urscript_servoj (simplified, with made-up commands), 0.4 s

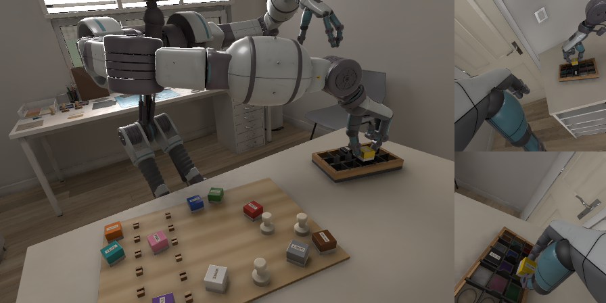R joints 119 15 -100 71 95 -41 -2, 878 146 76, 3 3 -100, 55 83 4, 16, tips 21 32 153, 23 82 155, 9 55 80. L joints 85 88 -30 127 82 -82 39, 564 423 323, 0 0 -100, -100 0 0, 119, tips 22 14 152, 30 -130 154, 6 -130 154. Torso joints 419. Camera 1090 -558 425, -67 59 -44, 70 71 -10
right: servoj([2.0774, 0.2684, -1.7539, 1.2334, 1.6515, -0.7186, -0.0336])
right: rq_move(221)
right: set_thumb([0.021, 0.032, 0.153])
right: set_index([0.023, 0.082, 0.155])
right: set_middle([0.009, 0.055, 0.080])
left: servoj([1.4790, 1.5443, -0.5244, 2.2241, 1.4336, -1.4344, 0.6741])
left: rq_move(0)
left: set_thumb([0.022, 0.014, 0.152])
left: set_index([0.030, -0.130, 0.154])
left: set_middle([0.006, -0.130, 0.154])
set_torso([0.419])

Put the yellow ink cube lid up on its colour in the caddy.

right: servoj([2.0655, 0.2663, -1.7548, 1.2295, 1.6423, -0.7109, -0.0344])
right: rq_move(253)
right: set_thumb([0.023, 0.039, 0.152])
right: set_index([0.024, 0.076, 0.153])
